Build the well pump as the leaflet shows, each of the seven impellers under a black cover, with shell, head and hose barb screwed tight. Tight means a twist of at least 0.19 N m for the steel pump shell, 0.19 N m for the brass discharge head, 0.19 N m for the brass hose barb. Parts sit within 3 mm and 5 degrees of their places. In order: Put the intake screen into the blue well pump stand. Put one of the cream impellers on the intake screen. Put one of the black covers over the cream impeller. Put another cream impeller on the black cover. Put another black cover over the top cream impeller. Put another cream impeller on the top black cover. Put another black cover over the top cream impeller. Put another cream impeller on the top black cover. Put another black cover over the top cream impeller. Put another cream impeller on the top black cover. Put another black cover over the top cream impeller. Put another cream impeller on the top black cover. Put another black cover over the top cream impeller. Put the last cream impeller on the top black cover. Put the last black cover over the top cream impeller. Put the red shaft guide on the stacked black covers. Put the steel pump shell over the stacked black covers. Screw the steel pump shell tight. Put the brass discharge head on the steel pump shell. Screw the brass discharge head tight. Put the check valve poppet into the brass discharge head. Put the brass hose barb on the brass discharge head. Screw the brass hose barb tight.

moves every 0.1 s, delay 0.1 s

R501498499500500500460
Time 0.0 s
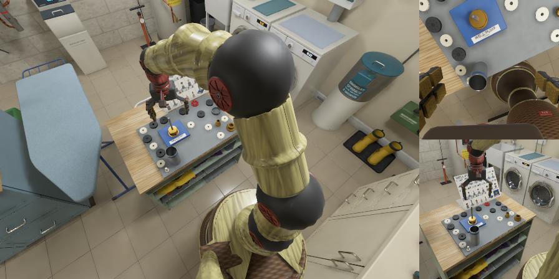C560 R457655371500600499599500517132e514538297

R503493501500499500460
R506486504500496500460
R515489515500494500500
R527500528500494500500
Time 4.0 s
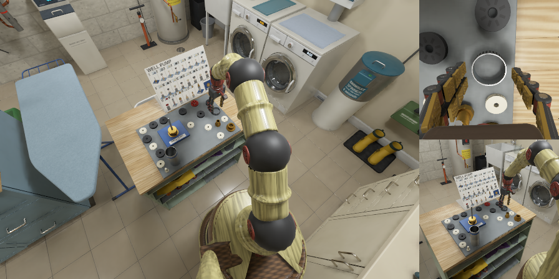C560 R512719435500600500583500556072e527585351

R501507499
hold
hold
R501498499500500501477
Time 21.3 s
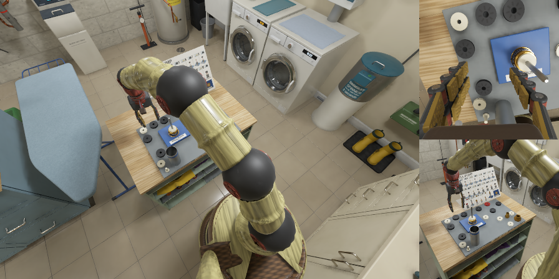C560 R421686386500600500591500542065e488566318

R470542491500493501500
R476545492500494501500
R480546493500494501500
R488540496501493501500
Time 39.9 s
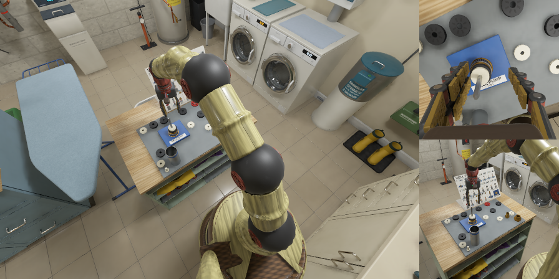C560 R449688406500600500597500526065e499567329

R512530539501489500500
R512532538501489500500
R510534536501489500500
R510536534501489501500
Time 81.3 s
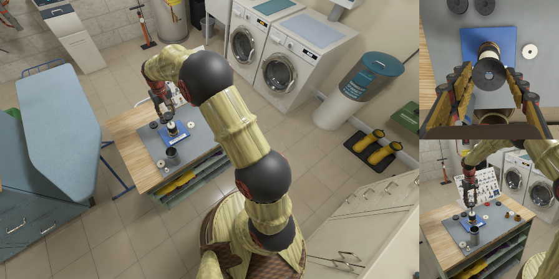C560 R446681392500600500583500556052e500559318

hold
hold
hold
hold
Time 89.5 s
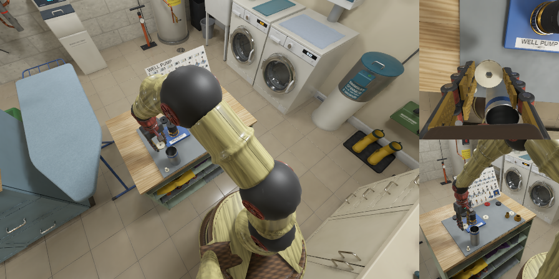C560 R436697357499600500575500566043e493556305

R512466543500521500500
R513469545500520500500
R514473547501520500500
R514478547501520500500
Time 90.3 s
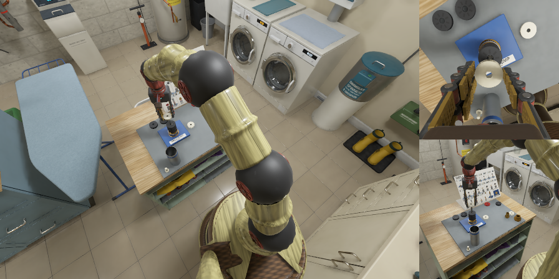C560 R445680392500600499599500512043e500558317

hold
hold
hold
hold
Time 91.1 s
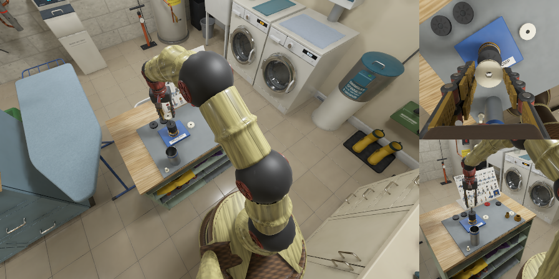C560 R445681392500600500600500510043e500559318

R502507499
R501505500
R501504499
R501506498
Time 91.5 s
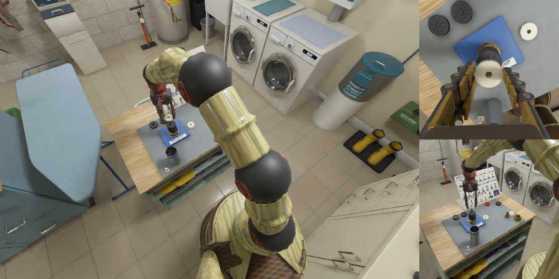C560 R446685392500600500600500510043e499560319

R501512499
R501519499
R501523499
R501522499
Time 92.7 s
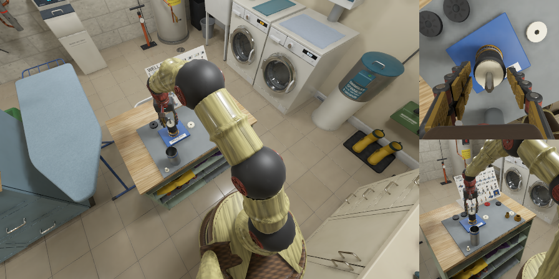C560 R446698392500600500599500510057e496566323

hold
R502486499
R503472500500500500508
R506458505500497500500
R513455511500495500500
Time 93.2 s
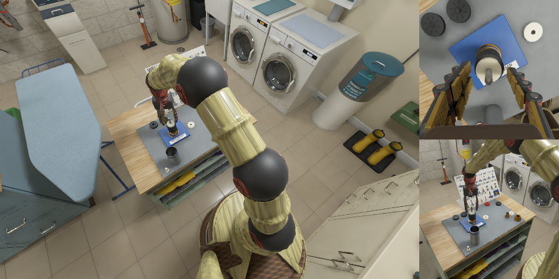C560 R446691392500600500599500511057e498563321

R522461523500493500500
R530474532500493500500
R536488538499493500500
R537496540500493500500
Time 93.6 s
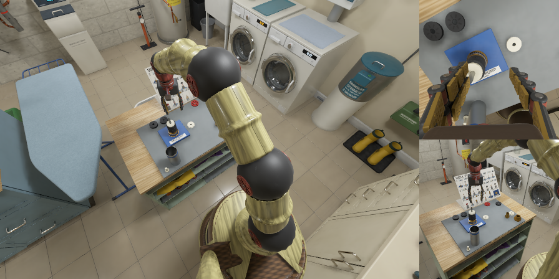C560 R455677403500600500598500520065e504559322

R537504539500493499500
R536508537501494499500
R536512537501494500500
R536515537501493500500
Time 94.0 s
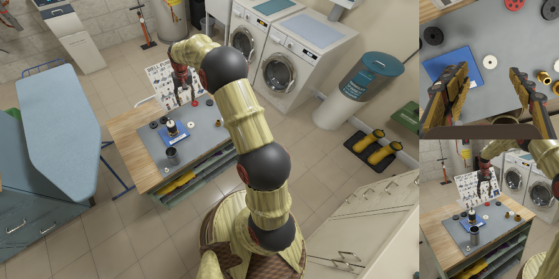C560 R470680419500600499595500530065e509564331

R536518536501493500500
R534521536501493499500
R533523535501493499500
R532526534501493500500
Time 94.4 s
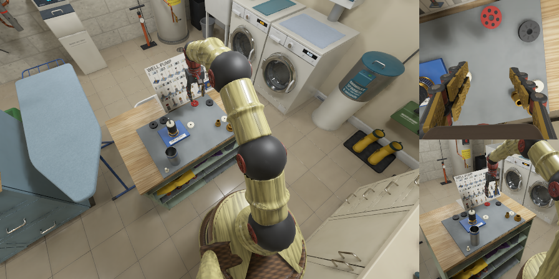C560 R484688434500600499592500539065e515574342

R531528532501494500500
R530531530501494500500
R527535527501493500500
R523539524502493500500
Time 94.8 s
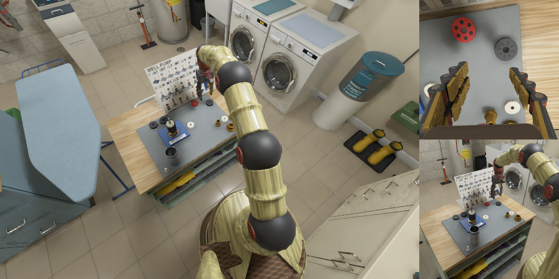C560 R495699446500600499588501547065e520589352

R515535516502493500500
R509529508501494500500
R504517502501496500500
R501508499
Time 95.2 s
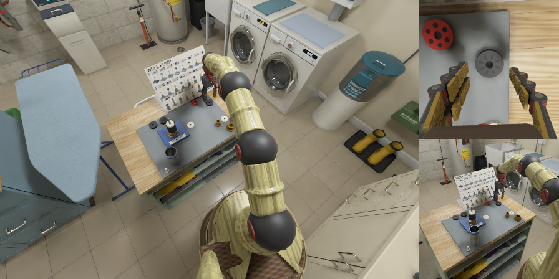C560 R502715454500600499583501556065e522603358

hold
hold
R501499499
hold
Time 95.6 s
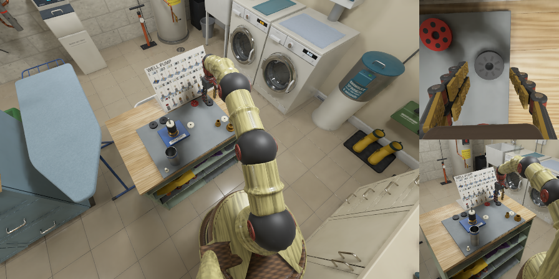C560 R502717454500600500582500557065e522604359

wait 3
R501498498
hold
hold
R500502500
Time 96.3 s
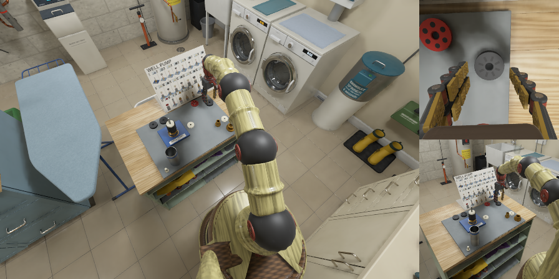C560 R502717454500600500583500556065e522604359

R499506501
R500514501
R501517500
R501514499
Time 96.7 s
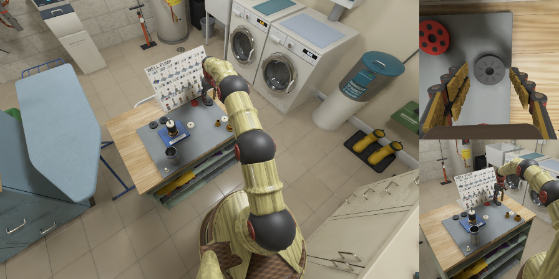C560 R502721455500600499583500556065e522608360

R501507498
R501501498
hold
hold
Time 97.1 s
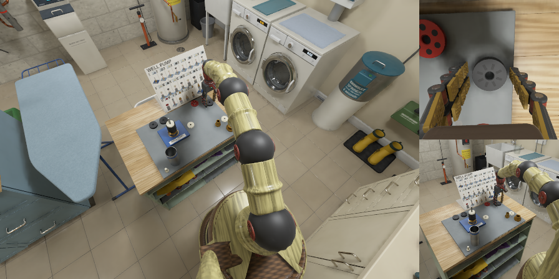C560 R502725454500600500583500556065e522610361

R501498499500500500478
hold
hold
hold
hold
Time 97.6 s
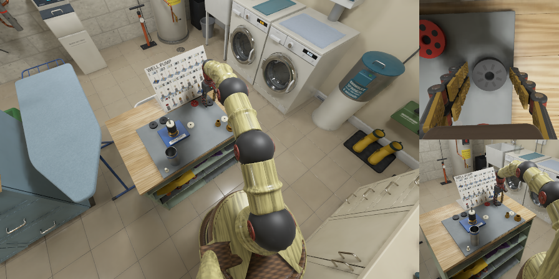C560 R501725454500600500583500556064e522611361

hold
hold
hold
hold
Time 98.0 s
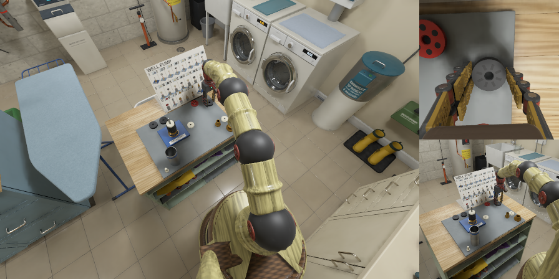C560 R501725454500600500583500556052e522610361

hold
hold
hold
R501493499
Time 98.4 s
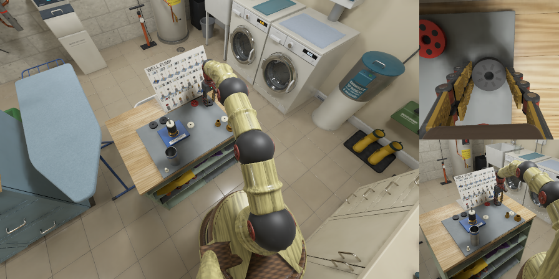C560 R501725455500600500583500556052e522610361

R500487497
R492477489
R483469478
R476463470
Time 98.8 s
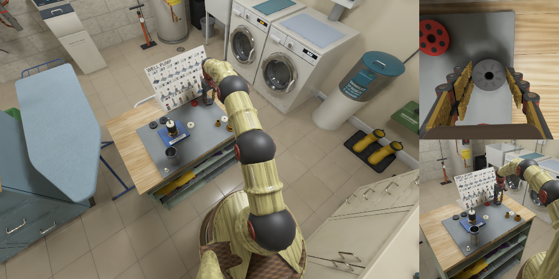C560 R501722454500600500583500556052e521606359

R472462466
R470464464
R469466463
R470467463
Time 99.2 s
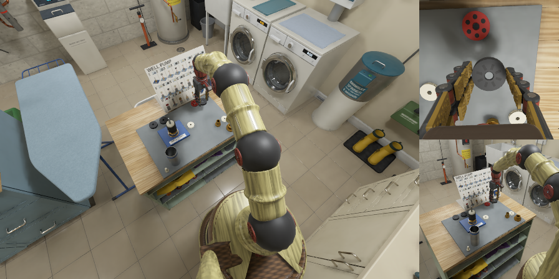C560 R489706440500600501583499556052e516587350

R469467463
R468467462
R468468462
R468470461
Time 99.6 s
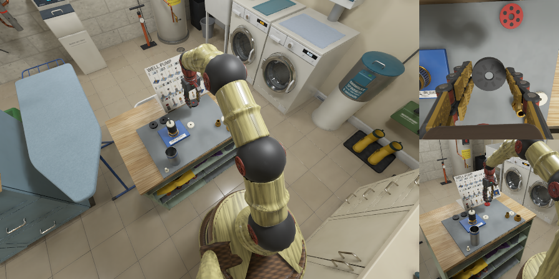C560 R475693425500600501583499556052e511573338

R468470461
R467472460
R466474460
R465479459
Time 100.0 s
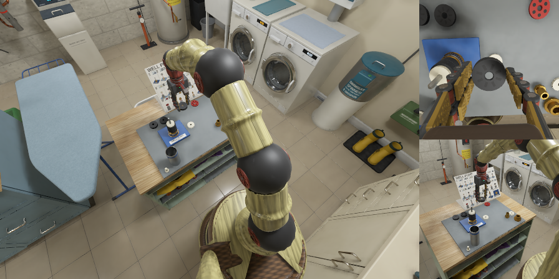C560 R462682410500600501583499556052e506563327

R465486459
R473500468
R483512479
R493514490
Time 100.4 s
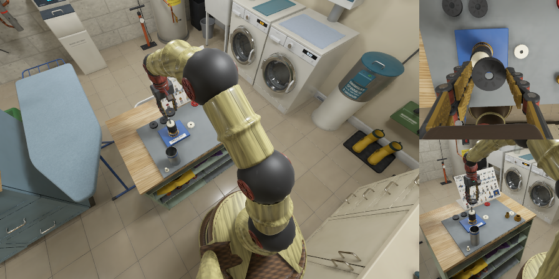C560 R448676395501600501583499556052e501558318

R499508497500500501500
hold
hold
hold
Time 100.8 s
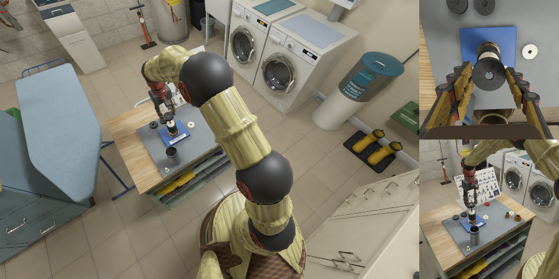C560 R446681392500600500583500557052e500559318

hold
hold
hold
hold
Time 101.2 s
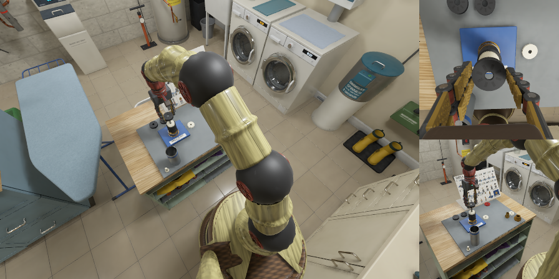C560 R446681392500600500583500557052e500559318

R502498499
Re495502507
hold
hold
R501498500
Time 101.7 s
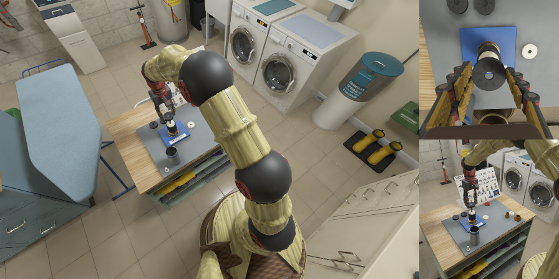C560 R446681392500600500583500557052e500558318

R501499499
R501503499
R501505499
R502506500
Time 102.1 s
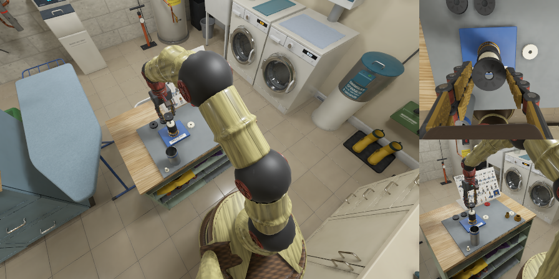C560 R446682392500600500583500556052e499559319

R502505500
R502505499
R501509498
R501516498
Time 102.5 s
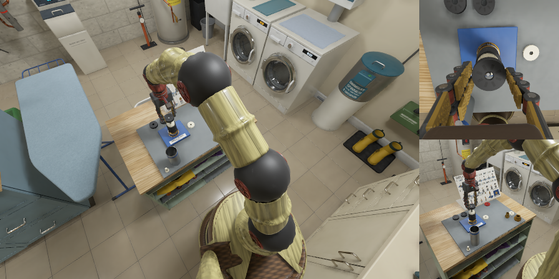C560 R446685392500600500583500556052e499560319

R501522499
R501523499
R501518499
R502511499
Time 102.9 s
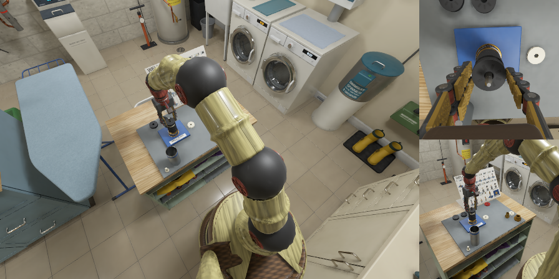C560 R446695392500600500583500556052e497564322

R501504499500500500513
R502500499500500500500
hold
hold
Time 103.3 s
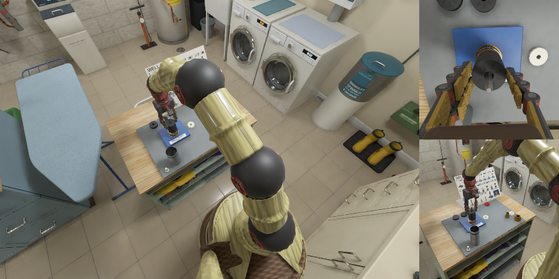C560 R446697392500600500583500556054e496566323

R501498499
hold
hold
hold
R501493499
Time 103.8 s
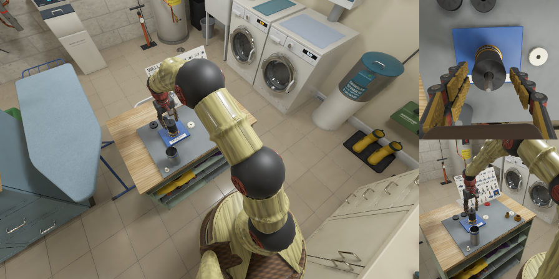C560 R446697392500600500583500556065e496566323

R501486499
R501474499
R503464499500501500492
R509455502500504500500
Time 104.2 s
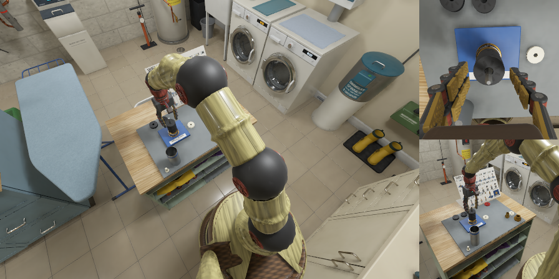C560 R446691392500600500583500556065e498563321

R519453505500507500500
R534464510500509500500
R545477515500510500500
R552492518499510500500
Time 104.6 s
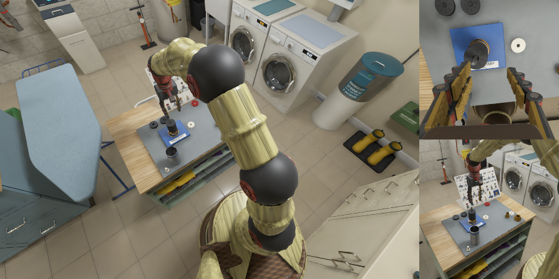C560 R453675395500600501587500549057e505555317

R553501518499509500500
R552509517500509499500
R551512516501510499500
R551516515500510499500
